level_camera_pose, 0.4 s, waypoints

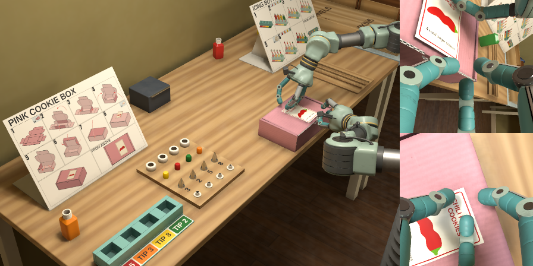R 323 1028 1592, -41 88 -24, -5 24 97, 30, tips 0 -23 147, 20 12 147, -20 12 147. L 446 1015 1520, -29 34 90, -22 -93 28, 19, tips 0 18 147, 15 -9 146, -15 -9 147. Base. Camera 1123, 1 59 81, 100 -1 0
R581757648459588476495524597030t500500500i500500500m500500500 L612754630471534590478407528019t500500500i500500500m500500500 B500500500

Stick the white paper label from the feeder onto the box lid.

R584757645459588476495524597047m481515504 L619751624471534589478407528021t500501500i501499500m499500500
